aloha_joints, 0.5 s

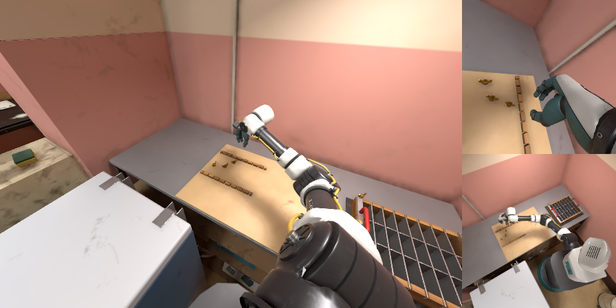R joints 21 59 86 46 -70 18, 495 -600 145, 3 0 -100, 93 -37 2, 28, tips 15 25 124, 24 68 125, 6 68 125, -10 40 66, -21 39 59. Torso joints 358. Base. Head -45 38. Camera 65 -68 630, 53 -56 -64, -71 -70 2
[0.366, 1.027, 1.493, 0.808, -1.221, 0.312, 0.29, 0.015, 0.025, 0.124, 0.024, 0.068, 0.125, 0.006, 0.068, 0.125, -0.010, 0.040, 0.066, -0.021, 0.039, 0.059, 0.358, 0.000, 0.000, 0.000, -0.794, 0.665]

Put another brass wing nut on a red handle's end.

[0.608, 0.811, 1.401, 0.844, -1.374, -0.146, 0.29, 0.015, 0.025, 0.125, 0.024, 0.069, 0.125, 0.006, 0.068, 0.125, -0.010, 0.040, 0.065, -0.021, 0.039, 0.060, 0.358, 0.000, 0.000, 0.000, -0.793, 0.665]
